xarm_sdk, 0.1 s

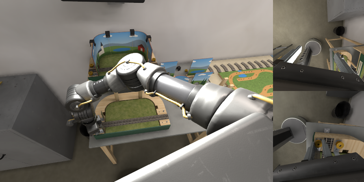R 451 64 82, 0 0 -100, 100 5 0, 24. L 330 401 498, 0 -1 -100, 82 -57 0, 110. Base. Head -23 52. Camera 119 -29 767, 57 -24 -79, -39 -92 0
right.set_servo_cartesian([451.2, 64.3, 82.0, -179.8, -0.1, 93.1])
right.set_gripper_position(183)
left.set_servo_cartesian([330.1, 400.7, 498.1, 179.8, 0.2, 55.1])
left.set_gripper_position(850)
base.move(0.0, 0.0, 0.0)
head.move(-23.1, 52.0)

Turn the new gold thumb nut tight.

right.set_servo_cartesian([451.7, 65.4, 81.8, -179.8, -0.1, 62.1])
right.set_gripper_position(3)
left.set_servo_cartesian([330.1, 400.8, 498.0, 179.8, 0.2, 55.1])
base.move(0.2, 0.0, 0.0)
head.move(-23.0, 52.0)
